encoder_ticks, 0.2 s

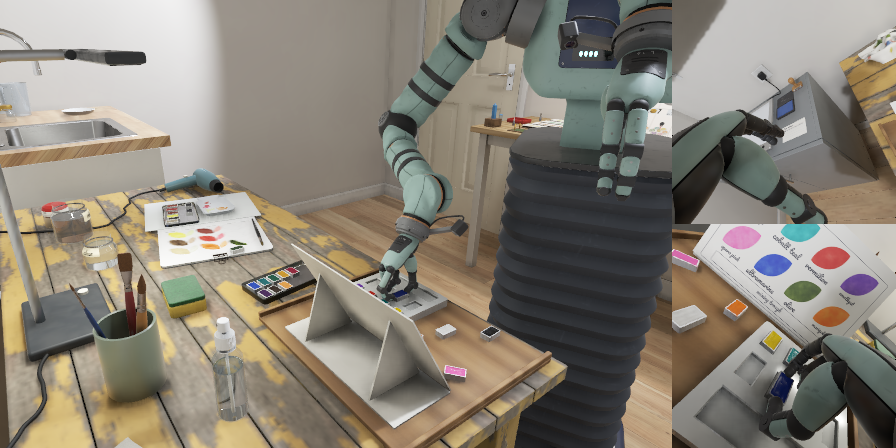R joints 1 40 -35 104 15 -69 98, 379 -278 770, 7 13 -99, 90 -44 1, 15, tips 14 20 91, 14 58 92, 5 37 53. L joints 68 16 -41 81 65 -116 93, 566 -3 1090, 0 0 -100, -100 0 0, 81, tips 13 10 103, 18 -89 104, 3 -89 105. Torso joints 342. Base. Camera 1067 -34 1209, -81 -44 -37, -48 88 -1
2058,2504,1652,3237,2224,1267,3158,15,14,20,91,14,58,92,5,37,53,2823,2225,1579,2975,2792,732,3110,81,13,10,103,18,-89,104,3,-89,105,342,0,0,2048

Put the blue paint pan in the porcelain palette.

2058,2504,1652,3236,2223,1267,3158,11,14,21,91,14,56,92,5,37,54,2823,2225,1579,2974,2792,732,3110,81,13,10,103,18,-89,104,3,-89,105,342,0,0,2048
